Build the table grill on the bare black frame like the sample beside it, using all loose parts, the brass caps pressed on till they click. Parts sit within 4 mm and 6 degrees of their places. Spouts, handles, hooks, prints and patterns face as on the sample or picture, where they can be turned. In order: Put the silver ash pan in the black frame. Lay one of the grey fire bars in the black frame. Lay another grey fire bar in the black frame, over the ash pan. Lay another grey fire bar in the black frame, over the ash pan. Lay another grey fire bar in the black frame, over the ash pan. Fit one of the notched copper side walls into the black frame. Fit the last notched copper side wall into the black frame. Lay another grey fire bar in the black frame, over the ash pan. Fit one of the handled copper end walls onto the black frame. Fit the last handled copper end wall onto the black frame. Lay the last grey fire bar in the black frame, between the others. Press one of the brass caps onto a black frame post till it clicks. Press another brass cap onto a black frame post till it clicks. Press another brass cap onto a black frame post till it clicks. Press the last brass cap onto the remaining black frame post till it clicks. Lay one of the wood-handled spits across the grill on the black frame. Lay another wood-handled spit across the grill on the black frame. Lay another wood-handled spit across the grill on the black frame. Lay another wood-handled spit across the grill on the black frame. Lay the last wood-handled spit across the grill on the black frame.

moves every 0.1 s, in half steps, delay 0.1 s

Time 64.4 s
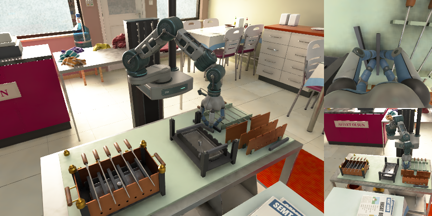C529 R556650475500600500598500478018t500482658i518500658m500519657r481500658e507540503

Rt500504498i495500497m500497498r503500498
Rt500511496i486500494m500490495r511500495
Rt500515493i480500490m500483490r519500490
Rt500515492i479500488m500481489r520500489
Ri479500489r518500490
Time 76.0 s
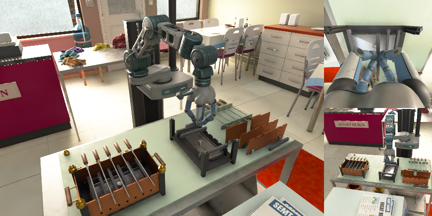C529 R534618432500600500532500595013t500484656i517500657m500517656r484500657e492536488

R499514502
R499532502499500502500
R500552500
R500564500
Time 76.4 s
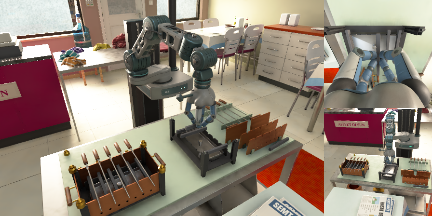C529 R534623432499600500532501595013t500484656i517500657m500517656r484500657e494538487

R500554500
R500538500
R500526500
R500520500
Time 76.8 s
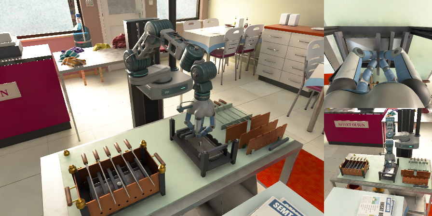C529 R534634432499600500532500595013t500484656i517500657m500517656r484500657e495541485

R500510500
hold
hold
Rt500506497i490500495m500490495r510500495
Rt500501500i501500500m500500499r501500500
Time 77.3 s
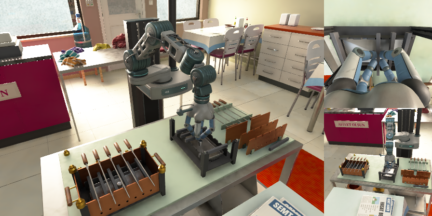C529 R534636432499600500532501595016t500484657i518500657m500518657r484500657e495542485

Rt500498500i502500500m500502500r498500500
Rt500496500i504500500m500504500r496500500
R500502500t500496500r496500500
Rt500497500r497500500
Rm500501500
hold
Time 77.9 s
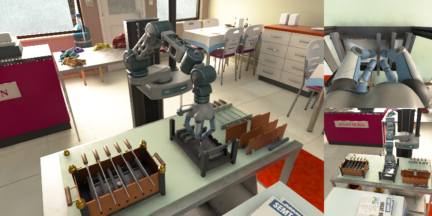C529 R534636432499600500532501595023t500479657i522500657m500522657r480500657e495542485

R500490500
R502474501m500499500
R518452504500510500500t500499500i501500500m500501500r498500500
R544432507500528500500
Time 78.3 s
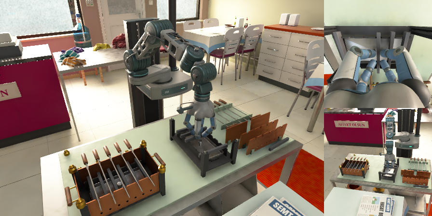C529 R535631432499600500535501594024t500479656i522500657m500522657r479500657e495539486

R573436511500546500500t500498500i501500500e535494504
R595462512500560500500t500498501m500501501e552508497
R605488516500568500500e567516490
R611498516500570500500i501500500r499500500e574522488
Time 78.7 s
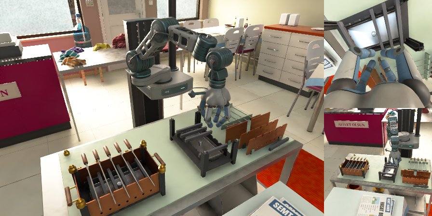C529 R554621435499600500570501572028t500477657i523500657m500523657r477500657e506540486

R611500516501570498500
R609500515501572498500
R609500517500572500500
R609502517500570500500
